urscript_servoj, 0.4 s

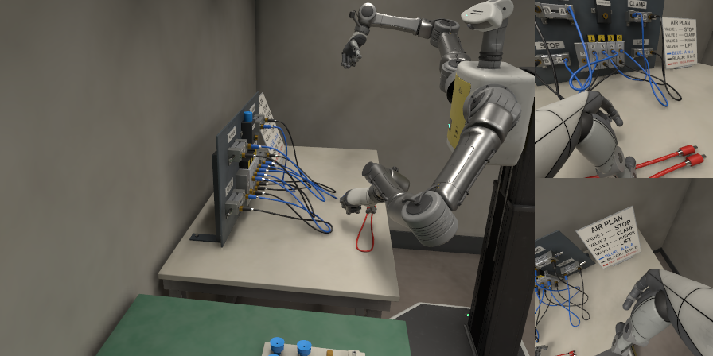R joints 86 113 -80 87 -54 85 -129, 464 -497 464, -13 74 -66, 60 -47 -64, 12, tips 16 31 122, 18 71 124, 7 47 80, -11 43 71. L joints 32 54 -61 131 -161 51 -88, 416 48 49, -4 -56 -83, -99 12 -3, 35, tips 14 -15 126, 16 -87 128, 7 -47 80, -11 -43 71. Torso joints 739. Base. Camera 471 1555 759, 16 -91 -37, -99 -17 0
servoj([1.5014, 1.9679, -1.3925, 1.5204, -0.9342, 1.4822, -2.2439]) # right
rq_move(225) # right
set_thumb([0.016, 0.031, 0.122]) # right
set_index([0.018, 0.071, 0.124]) # right
set_middle([0.007, 0.047, 0.080]) # right
set_ring([-0.011, 0.043, 0.071]) # right
servoj([0.5543, 0.9473, -1.0681, 2.2816, -2.8035, 0.8830, -1.5344]) # left
rq_move(168) # left
set_thumb([0.014, -0.015, 0.126]) # left
set_index([0.016, -0.087, 0.128]) # left
set_middle([0.007, -0.047, 0.080]) # left
set_ring([-0.011, -0.043, 0.071]) # left
set_torso([0.739])
set_base([0.000, 0.000, 0.0000])

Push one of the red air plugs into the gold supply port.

servoj([1.4976, 1.9695, -1.3972, 1.5259, -0.9330, 1.4731, -2.2456]) # right
set_thumb([0.016, 0.030, 0.122]) # right
set_middle([0.007, 0.047, 0.081]) # right
servoj([0.4438, 0.8519, -1.0290, 2.2071, -2.8685, 0.8047, -1.6917]) # left
set_thumb([0.013, -0.015, 0.126]) # left
set_middle([0.006, -0.047, 0.079]) # left
set_torso([0.743])
set_base([0.000, 0.000, 0.0003])
